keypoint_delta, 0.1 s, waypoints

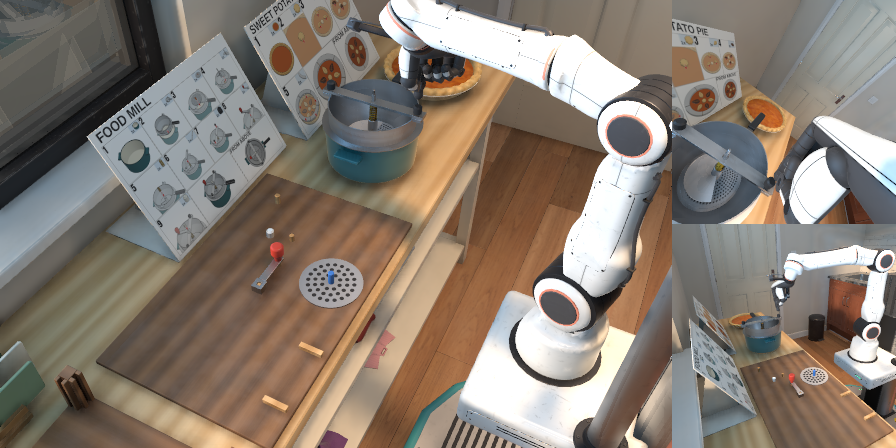R 167 780 1180, 2 100 8, 47 -8 88, 0, tips 32 62 114, 25 66 176, 8 62 105, -14 57 94, -31 55 85. Camera 999, -1 70 71, 100 1 0

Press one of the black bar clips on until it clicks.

R497509482504497533504491533t499500500i500502500m500500500r500500500l500500500
